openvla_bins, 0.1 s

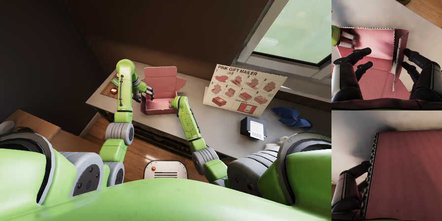R 79 -51 872, -3 -5 100, -100 5 -3, 5, tips 19 -16 129, 18 5 126, -18 5 129, -18 -16 128. L -135 -83 745, 22 47 85, -97 18 15, 70, tips 18 44 145, 18 -42 144, -18 -42 144, -18 46 146. Base. Head 0 60. Camera 748, 0 -50 -87

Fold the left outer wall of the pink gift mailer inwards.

128 128 128 128 128 128 0 128 128 128 128 128 128 128 128 128 128 128 128 115 127 124 127 127 128 137 128 128 128 128 128 128 128 128 128 128 128 128 128 128 128 128 128
